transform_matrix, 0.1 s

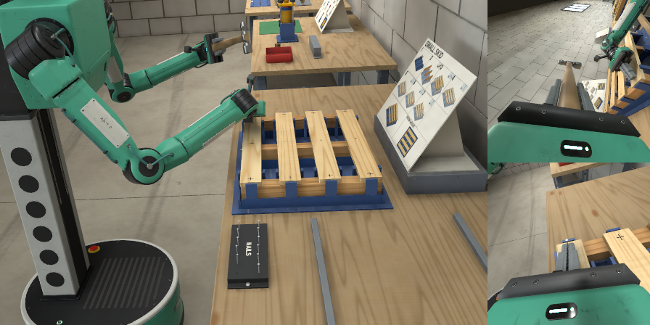R 597 155 98, 8 87 -49, 100 -9 1, 2. L 492 373 286, 39 -86 32, 14 -29 -95, 32. Base. Camera 647 -1528 749, -5 89 -45, 100 2 -6
right matrix: 0.039 0.996 0.083 0.597 0.490 -0.091 0.867 0.155 0.871 0.007 -0.491 0.098; gripper: 0.002
left matrix: -0.909 0.142 0.391 0.492 -0.416 -0.289 -0.862 0.373 -0.009 -0.947 0.322 0.286; gripper: 0.032
base: 0.000 0.000 0.000

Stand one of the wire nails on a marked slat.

right matrix: 0.039 0.996 0.083 0.597 0.491 -0.091 0.867 0.155 0.870 0.007 -0.492 0.097; gripper: 0.017
left matrix: -0.909 0.153 0.387 0.492 -0.416 -0.310 -0.855 0.373 -0.011 -0.938 0.346 0.287; gripper: 0.000
